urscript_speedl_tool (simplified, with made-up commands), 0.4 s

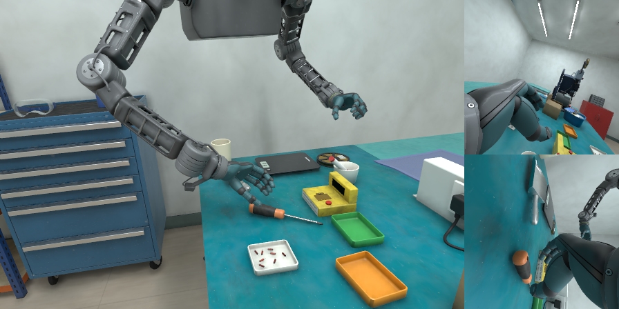R 58 385 677, 69 64 -33, 43 0 90, 53, tips 15 13 124, 21 81 125, 4 81 125, -12 82 122. L 365 227 921, -44 39 -81, -71 40 58, 44, tips 14 -17 124, 21 -76 126, 4 -76 126, -13 -77 121. Base. Camera 1196, -2 35 93, 100 6 0

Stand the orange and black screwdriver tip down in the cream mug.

right: speedl(in_tool([0.012, 0.001, 0.016, 0.00, 0.00, 0.00]), a=5)
right: rq_move(113)
right: set_thumb([0.000, 0.000, 0.000])
right: set_index([0.000, 0.000, 0.000])
right: set_middle([0.000, 0.000, 0.000])
right: set_ring([0.000, 0.000, 0.000])
left: speedl(in_tool([0.000, 0.000, 0.000, 0.00, 0.00, 0.00]), a=5)
left: rq_move(136)
left: set_thumb([0.000, 0.000, 0.000])
left: set_index([0.000, 0.000, 0.000])
left: set_middle([0.000, 0.000, 0.000])
left: set_ring([0.000, 0.000, 0.000])
set_base([0.000, 0.000, 0.000])
